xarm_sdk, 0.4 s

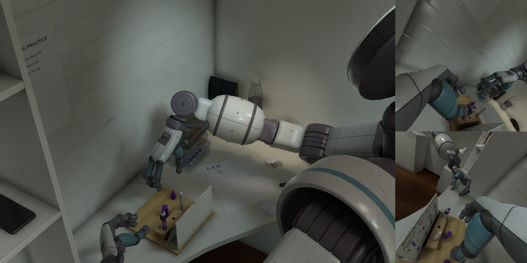R 714 66 165, -1 0 -100, -11 99 0, 82, tips 21 6 153, 33 108 155, 9 107 154. L 616 252 150, 17 -93 -32, -98 -18 -1, 28, tips 21 -34 153, 34 -82 155, 9 -82 155. Base. Camera -236 706 1177, 63 -51 -59, -65 -76 -3
right.set_servo_cartesian([713.8, 65.6, 165.3, 180.0, -0.5, -173.9])
right.set_gripper_position(584)
right.move_thumb(20.9, 5.6, 153.3)
right.move_index(33.2, 107.9, 154.7)
right.move_middle(8.7, 107.5, 154.4)
left.set_servo_cartesian([615.7, 251.9, 150.3, -177.3, -71.4, -82.4])
left.set_gripper_position(201)
left.move_thumb(21.4, -33.6, 153.0)
left.move_index(33.7, -82.1, 154.7)
left.move_middle(8.5, -82.3, 154.7)
base.move(0.0, 0.0, 0.0)

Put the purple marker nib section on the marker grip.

right.set_servo_cartesian([739.3, 37.5, 162.8, 180.1, -0.2, -177.2])
right.set_gripper_position(353)
right.move_thumb(21.1, 22.6, 153.3)
right.move_index(33.2, 89.8, 154.7)
right.move_middle(8.6, 89.6, 154.4)
left.set_servo_cartesian([615.7, 251.9, 150.1, -177.3, -71.4, -82.4])
left.move_thumb(21.4, -33.1, 152.8)
left.move_index(33.7, -82.2, 154.7)
